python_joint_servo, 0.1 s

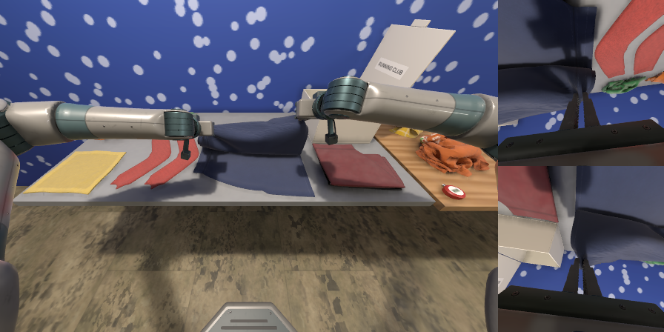R joints 98 45 -87 124 46 -83 80, 704 -198 222, 82 0 -57, -1 100 0, 10. L joints 100 41 -104 118 37 -73 90, 740 183 139, 82 0 -57, 0 100 0, 11. Torso joints 557. Base. Head 0 43. Camera 138 0 507, 73 0 -68, 0 -100 0
right.servo_j([1.716, 0.793, -1.513, 2.156, 0.798, -1.448, 1.390])
right.gripper.move(0.010)
left.servo_j([1.753, 0.714, -1.816, 2.058, 0.647, -1.269, 1.579])
left.gripper.move(0.011)
torso.move(0.557)
base.move(0.000, 0.000, 0.000)
head.move(0.001, 0.749)

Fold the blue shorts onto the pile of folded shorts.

right.servo_j([1.666, 0.819, -1.540, 2.275, 0.729, -1.495, 1.474])
right.gripper.move(0.005)
left.servo_j([1.728, 0.722, -1.837, 2.107, 0.599, -1.296, 1.626])
left.gripper.move(0.006)
head.move(-0.002, 0.750)
